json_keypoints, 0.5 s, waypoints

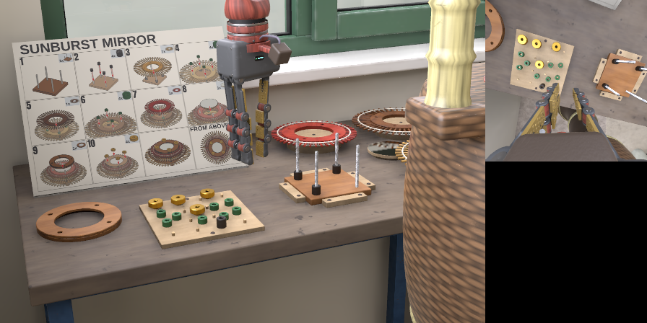R 377 300 124, 1 -1 -100, 40 -92 1, 28. Camera -647 569 474, 92 -23 -33, -25 -97 -3
{"arm": {"points": [375.8, 301.5, 243.8, 367.4, 322.2, 123.4, 386.6, 278.0, 124.1]}}

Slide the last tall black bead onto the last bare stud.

{"arm": {"points": [337.4, 364.2, 178.3, 327.9, 386.0, 58.3, 347.1, 341.8, 58.4]}}
